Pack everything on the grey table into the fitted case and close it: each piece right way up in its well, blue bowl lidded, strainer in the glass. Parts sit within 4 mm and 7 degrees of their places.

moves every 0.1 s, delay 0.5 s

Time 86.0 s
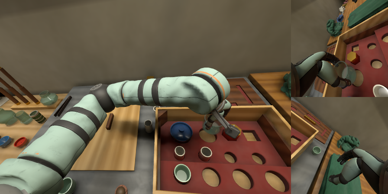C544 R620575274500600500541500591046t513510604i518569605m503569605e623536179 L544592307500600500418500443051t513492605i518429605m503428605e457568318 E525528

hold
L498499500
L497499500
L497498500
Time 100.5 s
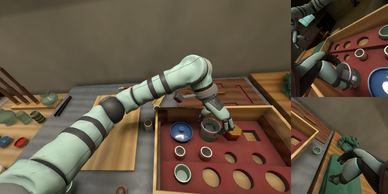C544 R620575274500600500541500591046t513510604i518569605m503569605e623536179 L544595307500600500429500571054t514499605i517433605m503432605e461574315 E525528

L500506499
L499506499
L499507499
L499507499
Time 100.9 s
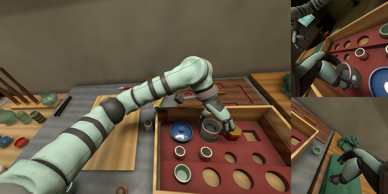C544 R620575274500600500541500591046t513510604i518569605m503569605e623536179 L545597307502600501429501571054t513499605i517434605m504432605e461576314 E525528

L498504499
hold
L499500500
hold
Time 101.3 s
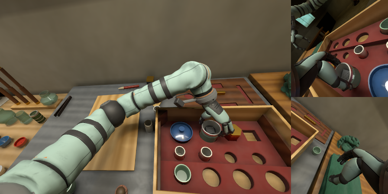C544 R620575274500600500541500591046t513510604i518569605m503569605e623536179 L545600307503600502429501571054t512500605i517434605m504432604e460578313 E525528

L499498500
hold
hold
L498499499
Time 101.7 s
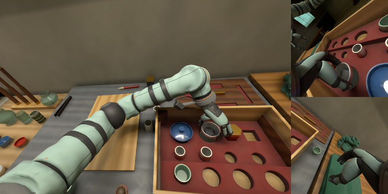C544 R620575274500600500541500591046t513510604i518569605m503569605e623536179 L545602307503600502429501571054t512500605i517434605m504432604e460579313 E525528

L499498499
L499498500
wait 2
Lt502487501i500510499
Lt501490501i500507499m500501500
L499500499t500497500i500503500
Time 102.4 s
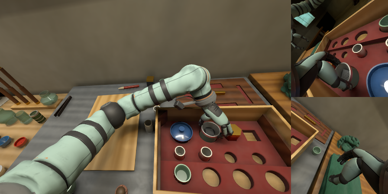C544 R620575274500600500541500591046t513510604i518569605m503569605e623536179 L545602307503600502429501571054t512500605i517434605m504432604e460579313 E525528

Lt500501500i499500500m500499500
L499500500t500501500i500499500
Lt500501500i500498500m500498500
Lt500502500i500498500m500497500
Lt500503500i500496500m500496500
Lt500502500i500497500
Lt500499500i500494500m500494500
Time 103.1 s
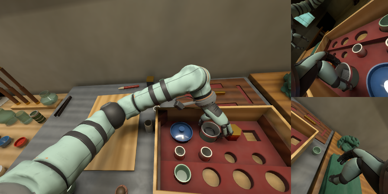C544 R620575274500600500541500591046t513510604i518569605m503569605e623536179 L545602307503600502429501571056t512501604i517433605m504431604e460579313 E525528

Lt500498500i500492500m500494501
L499497499i500492500m500494501
L498487500t500499500
L497475503500498500500t500499500
L492465511500492500500
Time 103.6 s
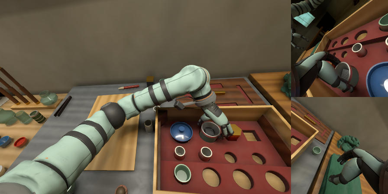C544 R620575274500600500541500591046t513510604i518569605m503569605e623536179 L545602307503600502429501571064t512504604i517428605m504426605e460579313 E525528

L487460520499486500500
L481468529499479500500
L477479537499474500500t500497500i500503500m499502500
L476489540499472500500t500492500i500508500m499508500
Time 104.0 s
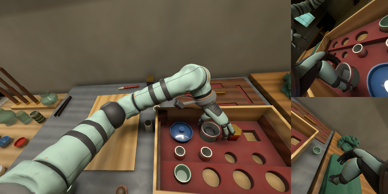C544 R620575274500600500541500591046t513510604i518569605m503569605e623536179 L545597307503600502428501570069t512502604i517420605m504420606e460576314 E525528

L476497540499472500500t500498500i500501500m500501500
L476502540499471500500t500493500i500504500m500502499
L476505540500471501500t500497500i500504500m500504500e478503499
L476506540500472501500t500496500m500505500
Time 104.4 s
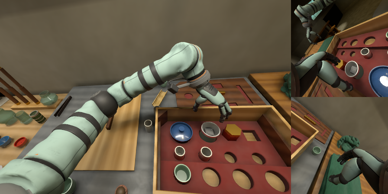C544 R620575274500600500541500591046t513510604i518569605m503569605e623536179 L539585318503600501413502550068t513501605i517420605m504420606e450567319 E525528

L476506540500472500500t500500499i501500500m500501500
L475507540500471500500t500494500i500503500m500501500
L476507540500471500500t500499500i500502500m500502500
L476507540500471500500t500495500i500503500
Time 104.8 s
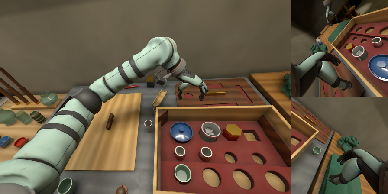C544 R620575274500600500541500591046t513510604i518569605m503569605e623536179 L528584336502600501400502507057t513495605i517426605m503424605e438567319 E525528

L476507540500471501500t500501500i500500499
L477507539500472501500i500499500
L476507540501472501500i500499500
L476507540501471501500
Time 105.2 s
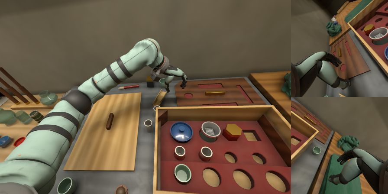C544 R620575274500600500541500591046t513510604i518569605m503569605e623536179 L518587354502600500407502464050t513491604i518429605m503428605e431566318 E525528

L477507539500471501500
L478506537500473501500
L480506532501476501500
L485505524501481501500
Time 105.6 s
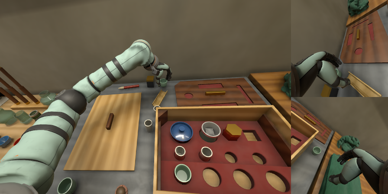C544 R620575274500600500541500591046t513510604i518569605m503569605e623536179 L507591372501600500431501428048t513491604i518430605m503430605e429564318 E525528

L491504516501488501500
L495501507501494501500
hold
hold
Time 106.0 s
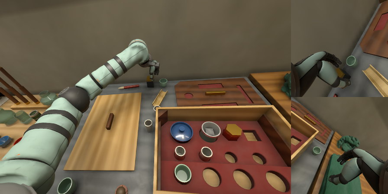C544 R620575274500600500541500591046t513510604i518569605m503569605e623536179 L497594390501600499467500406049t513491604i518430605m503430605e435563319 E525528

hold
L500499499
L500504500t500497500i500502500m500501500
L499512501t500492500i500505500m500503500
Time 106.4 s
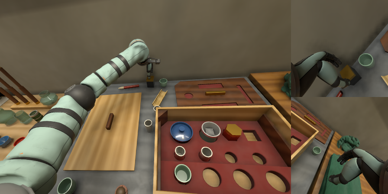C544 R620575274500600500541500591046t513510604i518569605m503569605e623536179 L494596396500600500483500402049t513491604i518430605m503430605e438562319 E525528

L499517500t500497500i500502500m500501500
L500516499t500502500
L499511499t500497500i500505500m500505500
Li500505500
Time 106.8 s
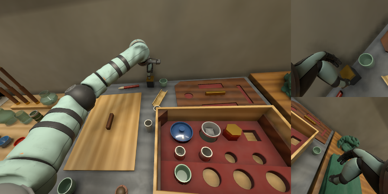C544 R620575274500600500541500591046t513510604i518569605m503569605e623536179 L494597396500600500483500402048t513491604i518430605m503430605e438563319 E525528

Li500505500m500505500
Lt500501500i500499500m500505500
Lt500497500i500502500m500501500
Lt501491499i500505499m500502499
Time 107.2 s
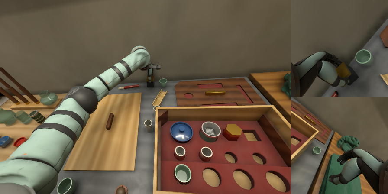C544 R620575274500600500541500591046t513510604i518569605m503569605e623536179 L494604397500600500482500402042t513488604i518434605m503432605e439566319 E525528

Lt501485497i500509498m500503498
hold
L500494498t501485497i500509499m500505499
L501486497t501486497
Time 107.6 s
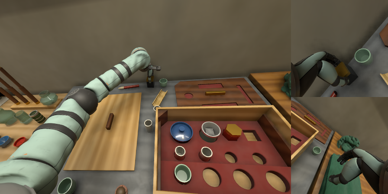C544 R620575274500600500541500591046t513510604i518569605m503569605e623536179 L494604397500600500482500402038t513486605i518436605m503436606e439566319 E525528

L504476494
L509467488i499510498
L517467479
L526474470499499500500
L533480463
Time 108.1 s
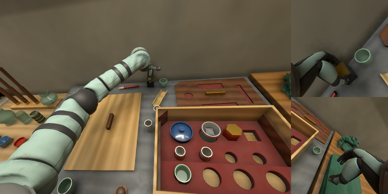C544 R620575274500600500541500591046t513510604i518569605m503569605e623536179 L494603396500600500483500402035t513484604i518437605m503436605e438565319 E525528

L536484460500499500500
L538486459500499500500
L538486459499499500500
L537487458499499500500
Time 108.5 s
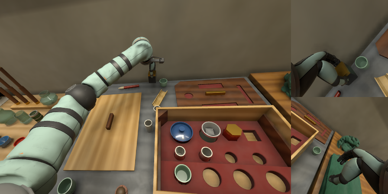C544 R620575274500600500541500591046t513510604i518569605m503569605e623536179 L502589388500600500483500401035t513485604i517437605m503437605e440561320 E525528

L537487458
L537486458500499501500
L537486459
L537486459499499500500
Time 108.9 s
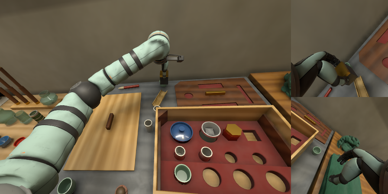C544 R620575274500600500541500591046t513510604i518569605m503569605e623536179 L517584372500600501485501401035t513485604i517437605m503437605e447560320 E525528

L536486459499499500500
L536486459500499500500
L536487459500499500500
L536490458500499499500
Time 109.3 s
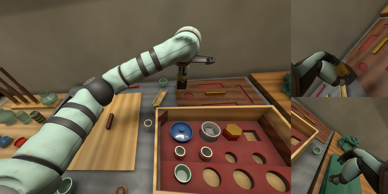C544 R620575274500600500541500591046t513510604i518569605m503569605e623536179 L534579354500600501486501401035t513485604i517437605m503437605e461556318 E525528

L536493458500499499500
L536497459500499500500
L534502461500499500500
L531511464500499499500t500486498
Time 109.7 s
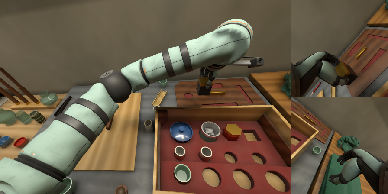C544 R620575274500600500541500591046t513510604i518569605m503569605e622536179 L553573334499600500488500401035t513485604i517437605m503437605e477549313 E525528

L525523469500499499500
L518533477
L512540485
L506537492500500499500
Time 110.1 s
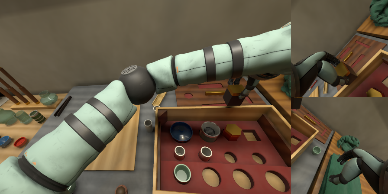C544 R620575274500600500541500591046t513510604i518569605m503569605e622536179 L568572318499600500490500401035t513485604i517437605m503437605e494544302 E525528

L501527496
L499515498
hold
hold
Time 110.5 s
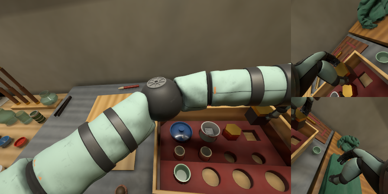C544 R620575274500600500541500591046t513510604i518569605m503569605e622536180 L579585307499600500491500400035t512485605i517437605m503437605e503551293 E525528

hold
hold
hold
L497498499
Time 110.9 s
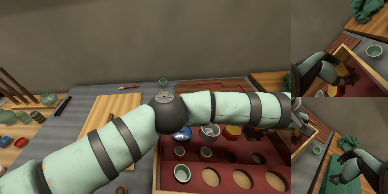C544 R620575274500600500541500591046t513510604i518569605m503569605e622536179 L580596305500600500491500400035t512485605i517437605m503437605e503555292 E525528

hold
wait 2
L499500498500499499500
L500503498
L500505498
